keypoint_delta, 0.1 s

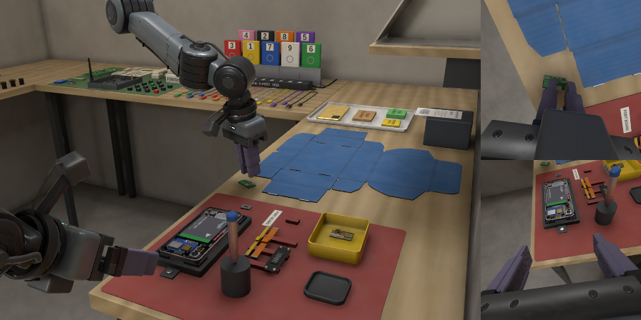R -166 323 494, 36 57 73, 90 1 -44, 90. L 12 387 912, 13 99 9, 59 -1 -81, 15. Base. Camera 426, -1 37 93, 100 2 0

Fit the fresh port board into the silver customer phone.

R500500500 L499518499500500499499500499 B500500500
